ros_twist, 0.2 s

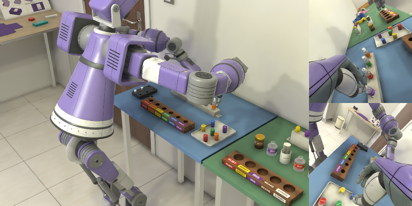R 363 -314 994, 0 0 -100, 10 100 0, 26, tips 15 26 124, 23 67 125, 6 67 125, -10 40 66. L 503 -35 914, 1 -1 -100, -34 94 -2, 0, tips 15 -42 124, 24 -54 125, 6 -53 124, -10 -41 60. Base. Camera -742 -1316 1868, 53 68 -51, 78 -63 -3

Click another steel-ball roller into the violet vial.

right_twist: {linear: {x: 0.000, y: 0.000, z: 0.000}, angular: {x: 0.00, y: 0.00, z: 0.00}}
right_gripper: {position: 0.026}
right_thumb: {thumb_x: 0.000, thumb_y: 0.000, thumb_z: 0.000}
right_index: {index_x: 0.000, index_y: 0.000, index_z: 0.000}
right_middle: {middle_x: 0.000, middle_y: 0.000, middle_z: 0.000}
right_ring: {ring_x: 0.000, ring_y: 0.000, ring_z: 0.000}
left_twist: {linear: {x: -0.003, y: 0.008, z: -0.021}, angular: {x: 0.00, y: 0.00, z: 0.00}}
left_gripper: {position: 0.000}
left_thumb: {thumb_x: 0.000, thumb_y: 0.000, thumb_z: 0.000}
left_index: {index_x: 0.000, index_y: 0.000, index_z: 0.000}
left_middle: {middle_x: 0.000, middle_y: 0.000, middle_z: 0.000}
left_ring: {ring_x: 0.000, ring_y: 0.000, ring_z: 0.000}
cmd_vel: {linear: {x: 0.000, y: 0.000}, angular: {z: 0.00}}
